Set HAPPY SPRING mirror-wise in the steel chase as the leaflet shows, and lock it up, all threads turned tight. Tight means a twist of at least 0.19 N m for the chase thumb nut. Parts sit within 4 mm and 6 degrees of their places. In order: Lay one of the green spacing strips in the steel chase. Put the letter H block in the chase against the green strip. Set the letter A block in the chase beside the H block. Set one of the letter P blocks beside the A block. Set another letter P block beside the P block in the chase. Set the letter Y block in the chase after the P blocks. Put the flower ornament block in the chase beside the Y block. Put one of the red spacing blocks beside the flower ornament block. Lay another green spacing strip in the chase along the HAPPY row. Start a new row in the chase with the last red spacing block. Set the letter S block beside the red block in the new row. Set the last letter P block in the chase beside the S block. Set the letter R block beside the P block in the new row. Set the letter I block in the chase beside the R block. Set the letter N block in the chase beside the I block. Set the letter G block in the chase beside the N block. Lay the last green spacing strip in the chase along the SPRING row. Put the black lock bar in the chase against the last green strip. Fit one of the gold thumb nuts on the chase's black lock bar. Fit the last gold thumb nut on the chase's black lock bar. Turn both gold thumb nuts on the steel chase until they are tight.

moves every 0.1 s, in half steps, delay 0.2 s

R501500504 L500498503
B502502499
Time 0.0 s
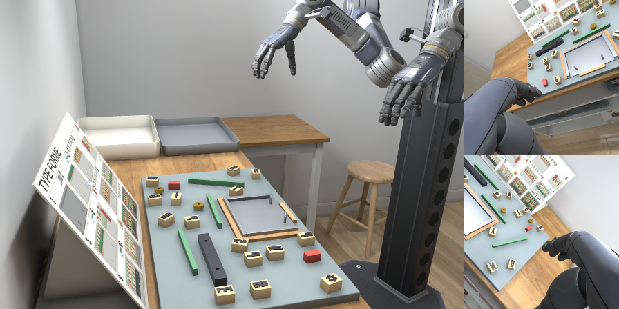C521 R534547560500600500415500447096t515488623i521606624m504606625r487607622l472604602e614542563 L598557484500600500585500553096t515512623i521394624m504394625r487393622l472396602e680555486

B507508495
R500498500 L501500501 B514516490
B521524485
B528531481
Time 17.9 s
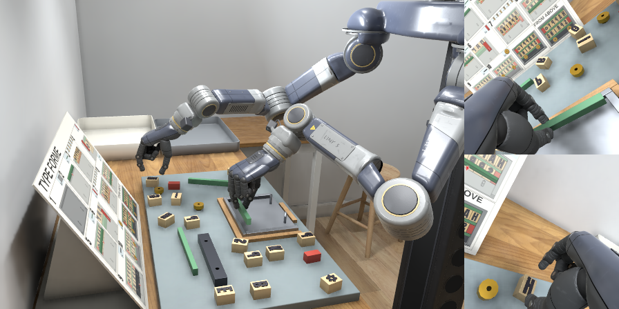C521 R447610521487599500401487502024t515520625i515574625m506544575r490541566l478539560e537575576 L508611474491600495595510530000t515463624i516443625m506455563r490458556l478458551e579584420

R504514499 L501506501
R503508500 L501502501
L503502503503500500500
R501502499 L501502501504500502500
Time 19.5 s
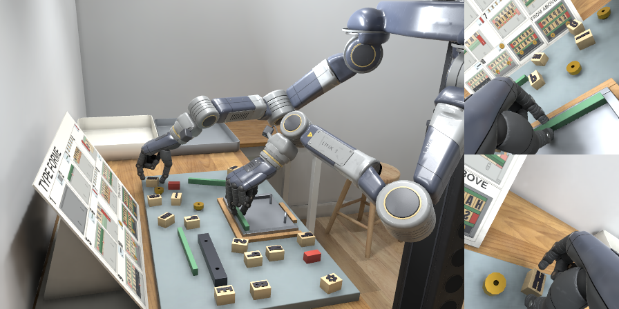C521 R447616521486599500401486503024t515520625i515574625m506544575r490541566l478539560e538577574 L507615474491600499595509531000t515464625i516444625m506455563r490457556l478458551e581585420

Rt500506500i500496500 Lt501493498i501506498
L501500499t500499500i500500501
Rt500506500i500496500 L501498499t500501500i500498500
Rt500505500i500496500 L501494499t500502500i499497500
Rt500501500i500499500 L501488499t500504500i499497499
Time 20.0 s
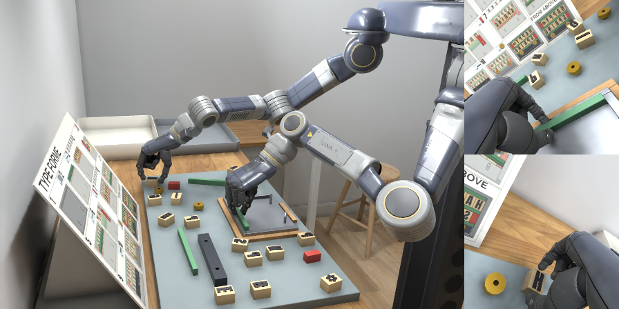C521 R447616521486599500401486503020t515522625i515572625m506544575r490541566l478539560e538577574 L507615474491600499595509531000t515465625i516444625m506455563r490457556l478458551e581585420

Rt500505499i500495499m500500499r500500499l501500499 L503480500t500506499i499494499m500500502r500501502l500501501
Rt501510497i501490497m500500497r500500497l501500497 L503474500t500504500m500500504r500502506l501503503
R503496500t501513496i502487497 L503472500i499496500m500500505r500501504l500501504
R503488500m500500497r500500497 L501478501m500501507r500503504l500501503e486488496
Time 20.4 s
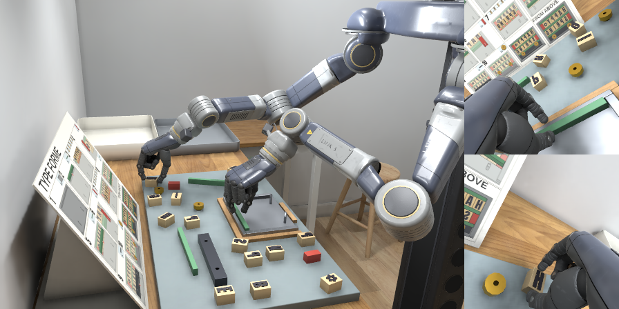C521 R447616521486599500401486503016t515526625i515570625m506543574r490541566l478539559e538577575 L507613474491600499595508531007t515469625i516440625m506455563r490457556l478458551e580585420

R503476500t501513497m500500497r500500497l501500498 L501484499r500501505l501501505
R509462498i501488497m500500497l501500498 L503486494m500499503
R520452493500498500500m500500497r500500497l500500498 L504486486m500500502l501501504
R546458480500494500500m500500497r500500497l500500498e504498513 L506490465502500496500m500500502r500500502
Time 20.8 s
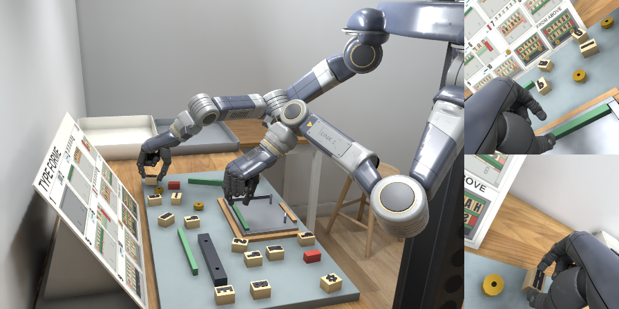C521 R447614521486599500401486503015t515527624i516569625m506544571r490540562l479539556e538577575 L507608474492600499595508531010t515471625i515436625m507456571r490461562l478460556e578583419

R573474467501490501500e515510514 L510496442503502492500r500500501l500500501
R594488455500486503500m500500497r500501497l500501498e528526510 L514498417503504489500m500500502
R609496450500486503500e535534506 L518498398504504486500
R616500446500484503500m500500497l500501498e535536500 L520498388502504485500
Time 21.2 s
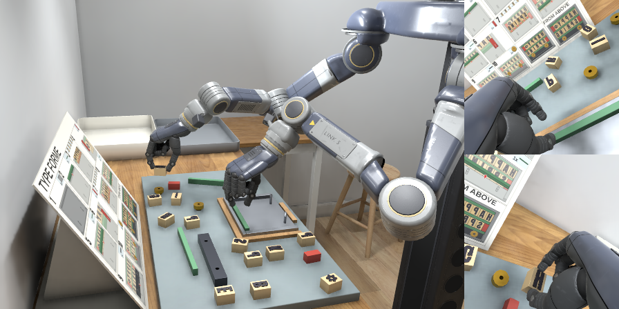C521 R456606517485599500401485499015t515527624i516569625m506544567r490540559l479539554e539577577 L508606466495600500595505531010t515471625i515436625m507456573r490460566l479461559e581582415

R618502445501484501500e533534495 L517500388502504485500
R616502446500484500500m500501498r499501499l500501499e530530492 L515502397502502485500
R615500448499484501500e527526489 L513504413502502487500
R607504452499486501500e525524486 L510506440502502490500
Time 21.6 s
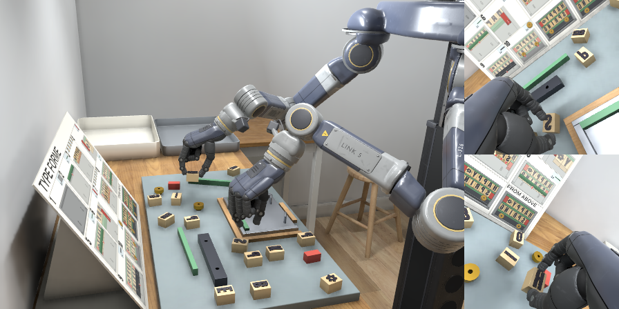C521 R480605506483598498402483488015t515527624i515569625m506544564r490541557l478541552e547585578 L512606443506600502596494528010t515471625i515436625m507456574r490460566l479461559e593582405

R596508457501486501500e521522484 L508506464
R571508468500490500500e515516487 L505502485
R545508481500494500500
R520506493
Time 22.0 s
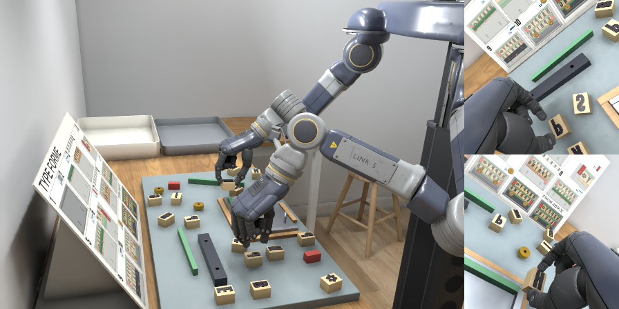C521 R501606496482598495404481478015t515527624i515569625m506545563r490542556l478541551e553590576 L514608429513599504596486526010t515471625i515436625m507456574r490460566l479461559e599580400

R507502499
hold
hold
hold
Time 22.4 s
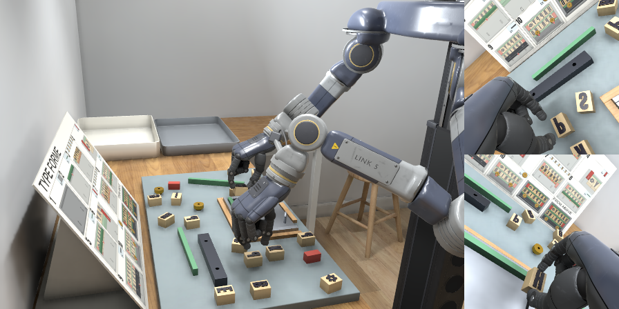C521 R509607493481598495405481474015t515527624i515569625m506545563r490542556l478541551e555592574 L514608428513599504595486526010t515471625i515436625m507456574r490460566l479461559e599580400

hold
hold
L500498503
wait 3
R501508501
R501516504499498501500
